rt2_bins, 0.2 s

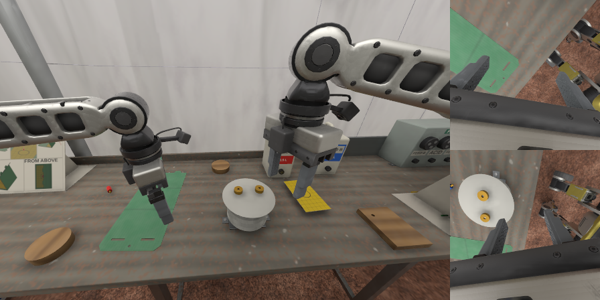R 371 -99 261, 0 0 -100, -88 -48 0, 60. L 381 169 183, 4 -8 -100, -87 -50 0, 110. Base. Camera 131 6 457, 87 5 -48, 6 -100 0

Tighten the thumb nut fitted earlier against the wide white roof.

1 128 128 128 128 128 128 115 128 128 128 128 128 128 0 128 128 128
